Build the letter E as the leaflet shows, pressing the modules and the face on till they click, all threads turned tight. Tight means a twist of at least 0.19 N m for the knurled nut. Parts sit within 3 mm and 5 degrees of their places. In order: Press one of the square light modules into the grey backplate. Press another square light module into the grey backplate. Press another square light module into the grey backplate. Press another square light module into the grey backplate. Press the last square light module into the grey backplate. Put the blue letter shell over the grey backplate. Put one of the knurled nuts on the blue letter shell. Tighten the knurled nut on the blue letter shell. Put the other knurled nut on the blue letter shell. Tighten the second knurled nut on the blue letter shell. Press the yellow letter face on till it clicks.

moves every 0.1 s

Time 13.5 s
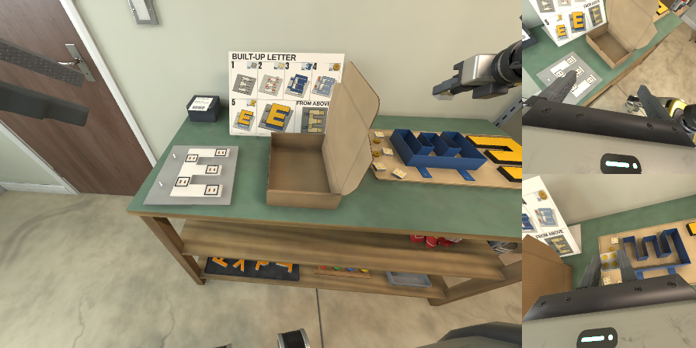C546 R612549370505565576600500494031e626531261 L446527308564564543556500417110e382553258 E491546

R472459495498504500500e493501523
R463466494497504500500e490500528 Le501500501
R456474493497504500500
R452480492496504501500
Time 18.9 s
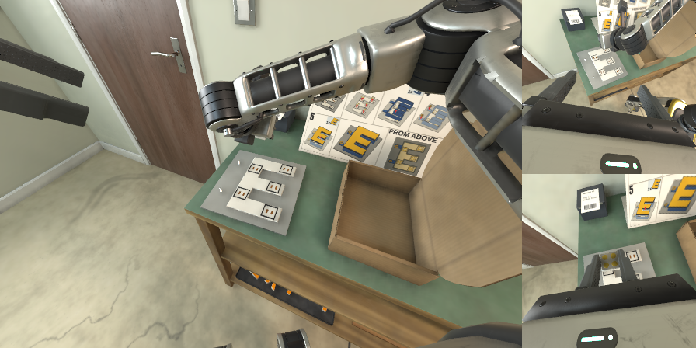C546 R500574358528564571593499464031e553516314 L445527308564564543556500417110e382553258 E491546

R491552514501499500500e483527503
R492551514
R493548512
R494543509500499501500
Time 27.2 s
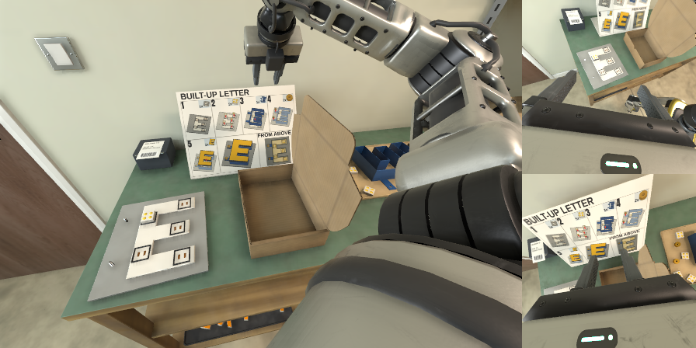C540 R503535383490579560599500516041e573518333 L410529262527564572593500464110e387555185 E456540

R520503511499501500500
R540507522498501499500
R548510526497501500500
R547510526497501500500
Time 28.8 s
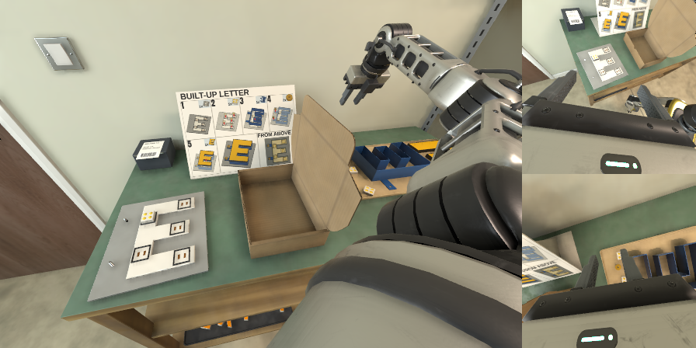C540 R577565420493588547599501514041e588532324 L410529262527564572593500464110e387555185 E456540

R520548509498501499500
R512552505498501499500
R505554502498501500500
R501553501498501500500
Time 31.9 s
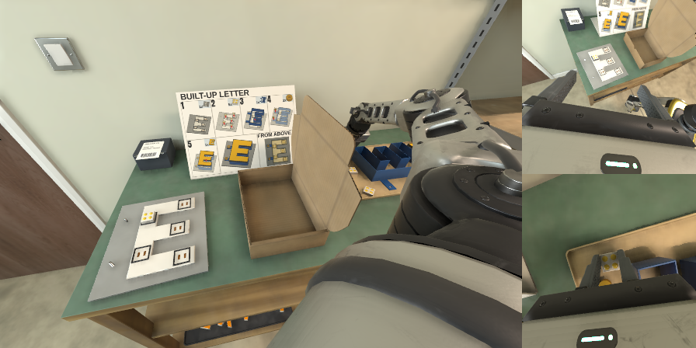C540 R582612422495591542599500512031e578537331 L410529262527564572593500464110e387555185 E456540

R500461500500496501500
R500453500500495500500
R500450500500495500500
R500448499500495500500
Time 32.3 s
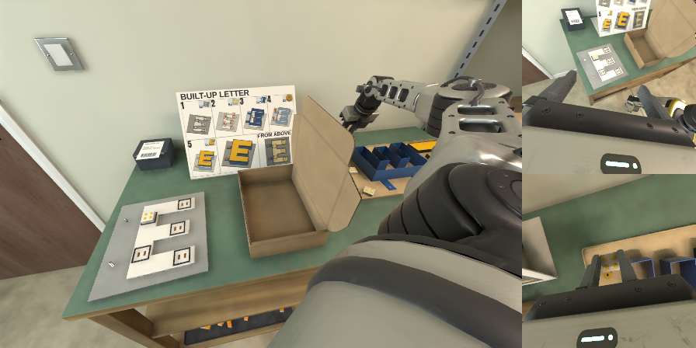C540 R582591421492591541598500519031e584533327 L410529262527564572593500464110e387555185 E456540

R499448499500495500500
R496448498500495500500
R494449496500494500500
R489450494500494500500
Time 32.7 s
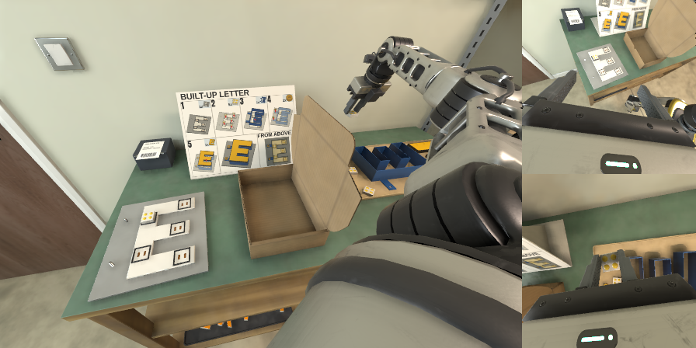C540 R580568420488591541596500528031e585531326 L410529262527564572593500464110e387555185 E456540

R484452491500494500500
R476457486500494500500
R471462482500494500500
R466467479499494500500
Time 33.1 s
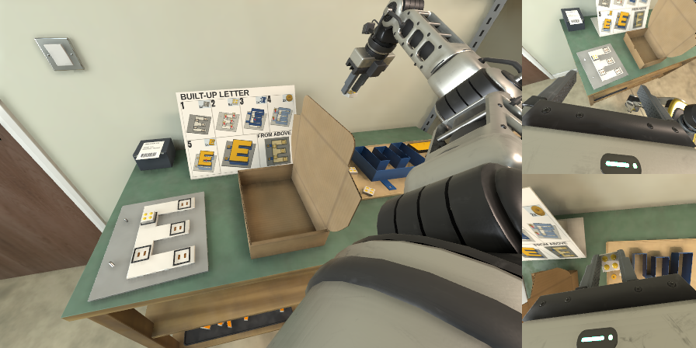C540 R570549413485590540593500536031e586529326 L410529262527564572593500464110e387555185 E456540

R463471477499493500500
R460474475500493500500
R459476474500494500500
R458478474499493501500
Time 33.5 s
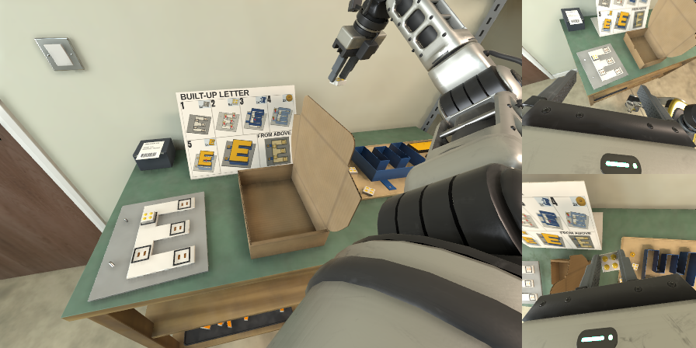C540 R553538402482590539589499545031e586528325 L410529262527564572593500464110e387555185 E456540

R457480474499493501500
R456484473499493501500e495491503 Le500500501
R455488472499493500500
R455491472500492500500
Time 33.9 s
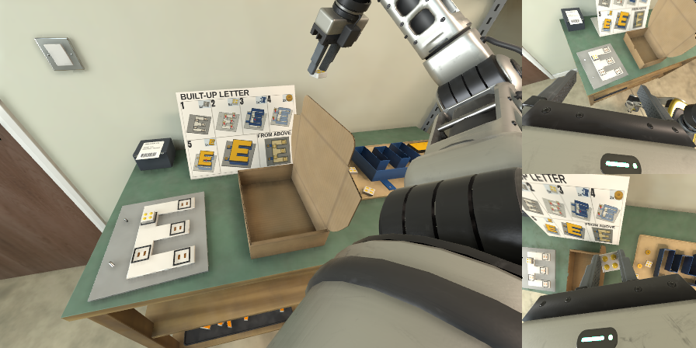C540 R534531390478591536584499554031e584525327 L410529262527564572593500464110e387555185 E456540

R454496472499492500500
R454500472499493501500
R455504471500493501500
R455508471500492500500
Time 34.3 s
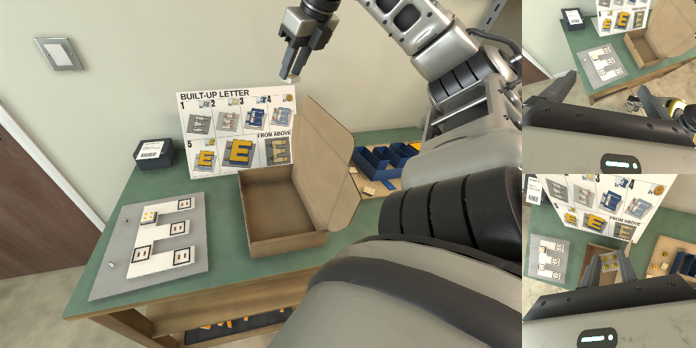C540 R517531379474590534579499561031e581523329 L410529262527564572593500464110e387555185 E456540

R455510472499492500500e490491505
R456513473499493501500e489490505
R458516474500493501500
R462525476500493500500
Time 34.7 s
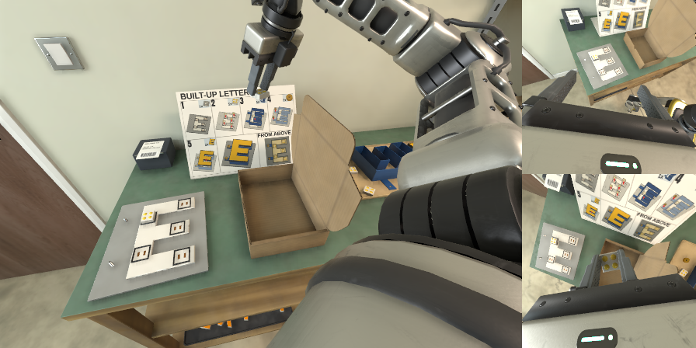C540 R497536367471591531572500570031e575519332 L410529262527564572593500464110e387555186 E456540

R468533479500492500500
R478542486500492501500
R488548492499493501500
R495547497500494501500
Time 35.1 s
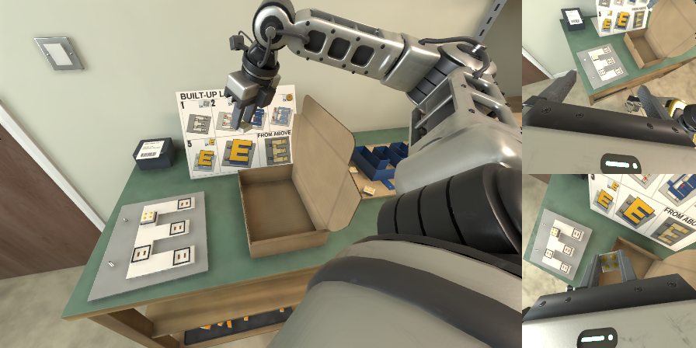C540 R487557361467591526563500578031e574522333 L410529262527564572593500464110e387555185 E456540

R499542500500495500500
R500531500500497500500
R501519500500498500500
R501508500
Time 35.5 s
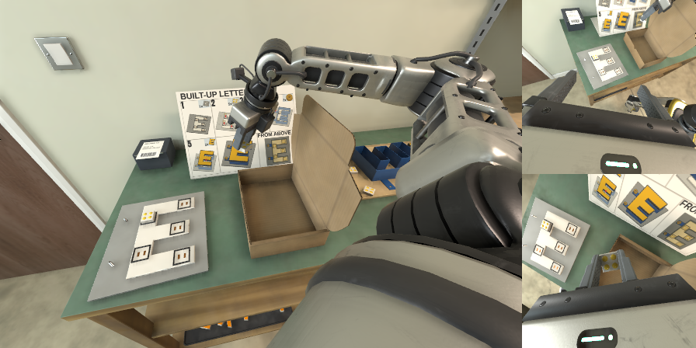C540 R487568361466591525559500581031e576526333 L410529262527564572593500464110e387555185 E456540

hold
R500500500
hold
L500499500
R500495500e500492500 L500495500e500493498
R500486500e500483500 L500487500e500486497
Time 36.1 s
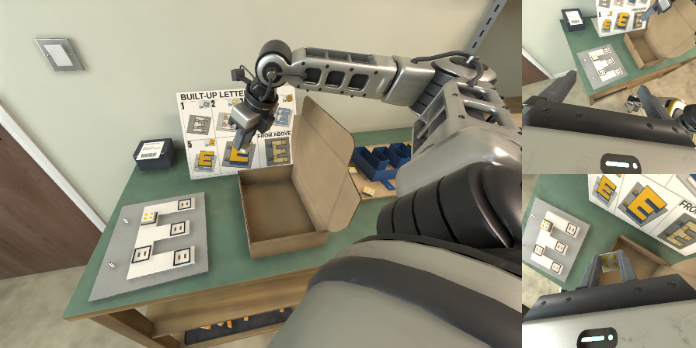C540 R487569361466591525559500581031e576526332 L410529262527564572593500464110e387555185 E456540

R500479500e500479500 L500480500e500480499
R500477500e500478500 L500477500e500478501
R500479500e500478500 L500478500e500478500
R500484500e500481500 L500483500e501483498
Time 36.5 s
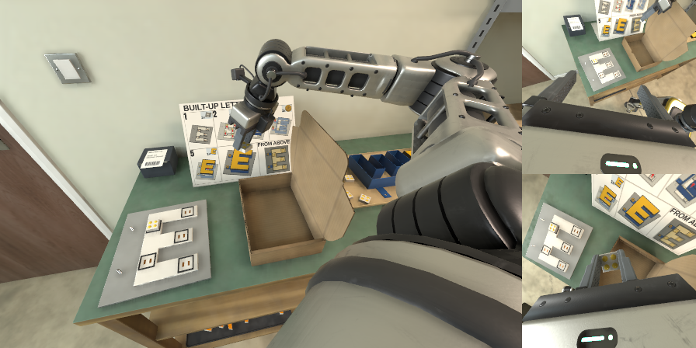C540 R487568361466591525559500581031e576526332 L410528262527564572593500464110e387555185 E456540

R500492500e500490500 L500492500
hold
hold
hold
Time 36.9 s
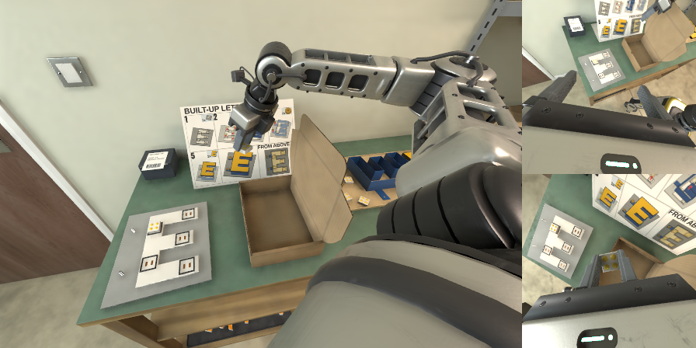C540 R487569361466591525559500581031e576526332 L410529262527564572593500464110e387555185 E456540

hold
R495502496500501500500
R489505491500503500500
R479511483500506500500
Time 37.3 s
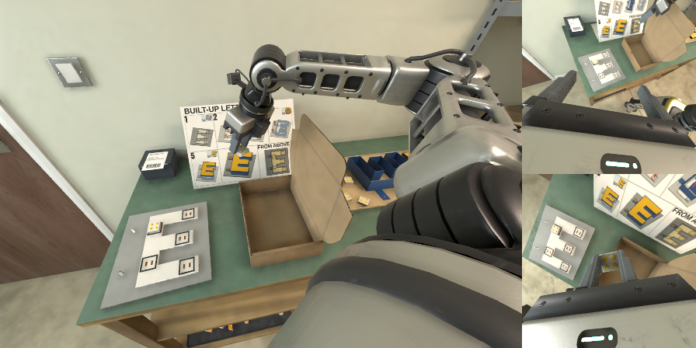C540 R483571358467591526562500579031e574525334 L410529262527564572593500464110e387555185 E456540

R470516476500509500500
R465519472500511500500
R463522470500512500500e451490515
R462524469500512500500e445492513
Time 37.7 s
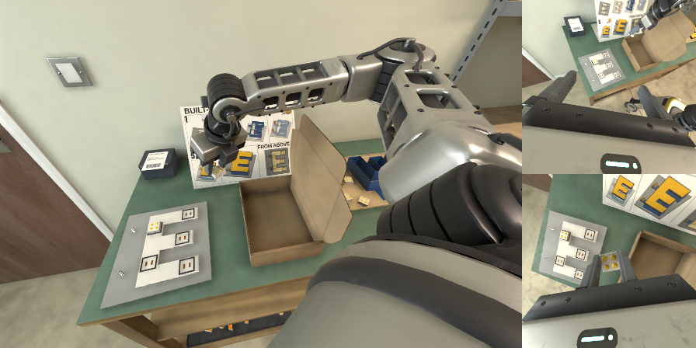C540 R470578347471591531572500569031e557522340 L410529262527564572593500464110e387555185 E456540

R462524470500512500500e440496509
R464526471500512500500
R465528471500512501500
R465529472500512501500
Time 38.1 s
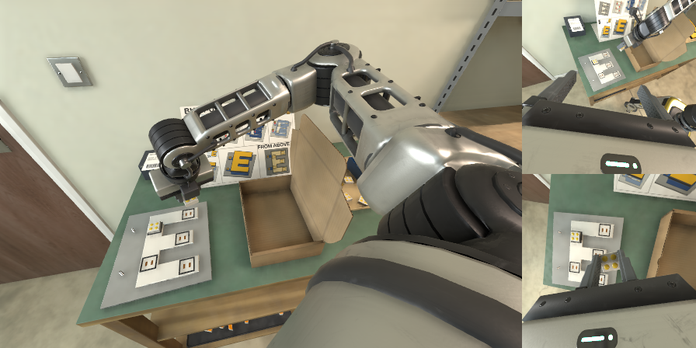C540 R452592333478591536585500553031e531522342 L410529262527564572593500464110e387555185 E456540

R465530472500511500500
R466532473500511500500e444517485
R467533473500511500500e449519482
R467533474500510500500e452522478
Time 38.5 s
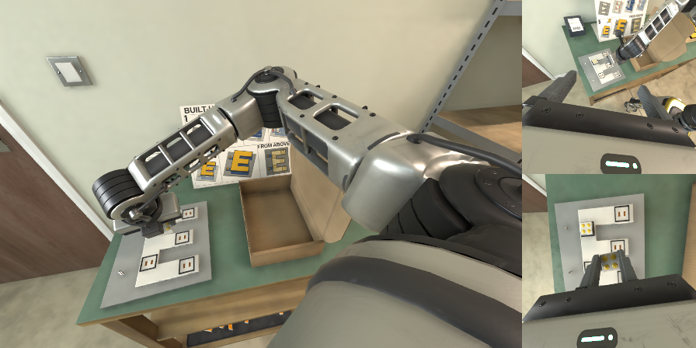C540 R437606321485591539593499538031e506530336 L410529262527564572593500464110e387555185 E456540

R468533474500509501500
R472532477500509501500
R477527482500507501500
R487521489499504500500 L501500500
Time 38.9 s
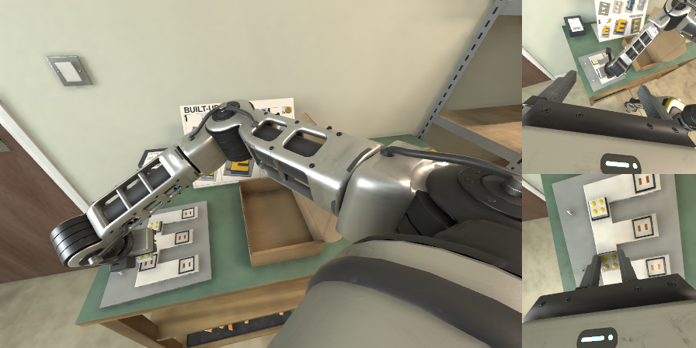C540 R426618312489591541596499526031e489540325 L410528262527564572593500464110e387555186 E456540

R496515496
R500508500
hold
hold
R500500500
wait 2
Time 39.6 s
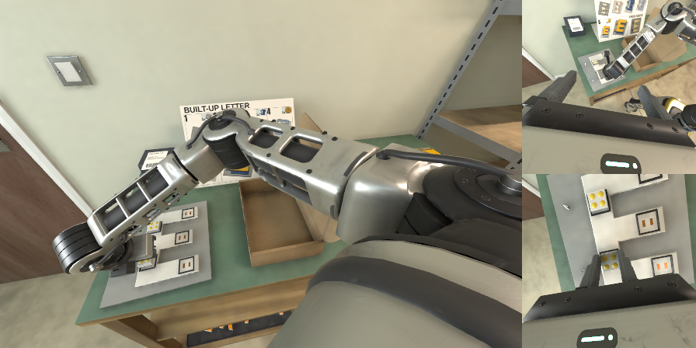C540 R425621311490591540597500526031e488543324 L410528262527564572593500464110e387555185 E456540

R499504501501500500500
R499507501
R500507501
R500506500
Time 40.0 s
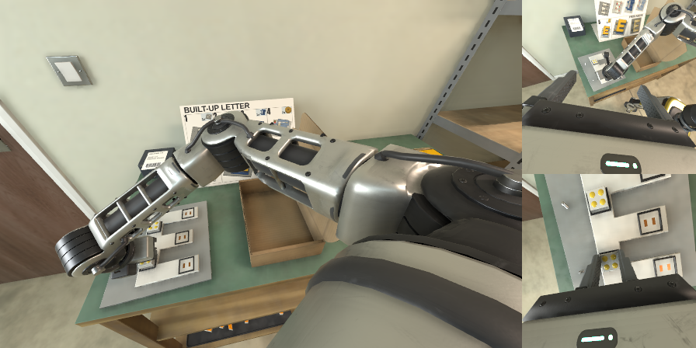C540 R425623312490591541597499526031e488545323 L410528262527564572593500464110e387555185 E456540

R500505500
R500505500
R500507501
R500510501
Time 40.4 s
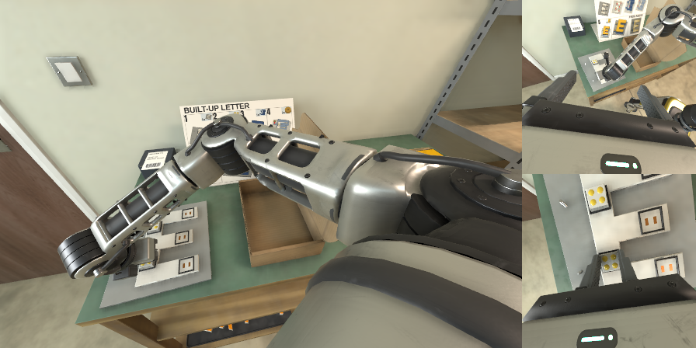C540 R424624312489590541597499526031e487546323 L410528262527564572593500464110e387555186 E456540

R500513501
R500515501
hold
R500513500
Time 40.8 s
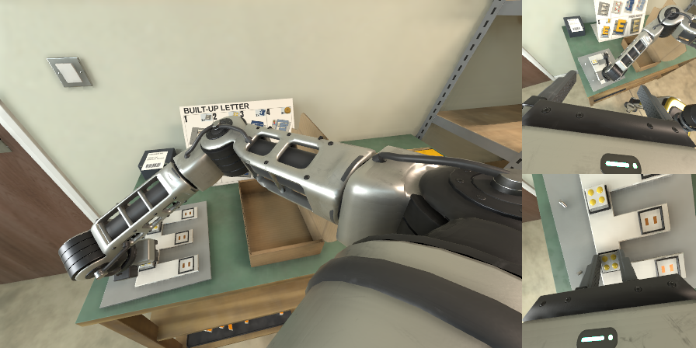C540 R424625312489590542597499526031e486546323 L410528262527564572593500464110e386555186 E456540

R500507500
R500501500498500500500
R500500500
hold
